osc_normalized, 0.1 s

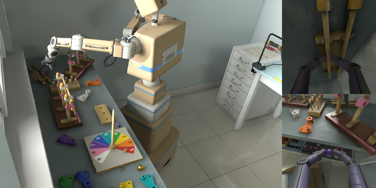R 356 103 61, 27 69 -67, 93 -36 0, 14, tips 0 -15 146, 0 16 146. L 631 466 29, 45 13 -88, 23 94 26, 14, tips 0 15 146, 0 -16 147. Base. Camera -779 1425 1051, 42 -70 -58, -82 -57 9

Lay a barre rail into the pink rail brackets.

[0.000, 0.000, 0.000, 0.000, 0.000, 0.000, 0.99, 0.000, 0.000, 0.000, 0.000, 0.007, 0.004, 0.000, 0.000, 0.000, 0.000, 0.000, 0.000, 0.90, 0.000, -0.009, -0.003, 0.000, 0.015, -0.006, 0.000, 0.000, 0.000]
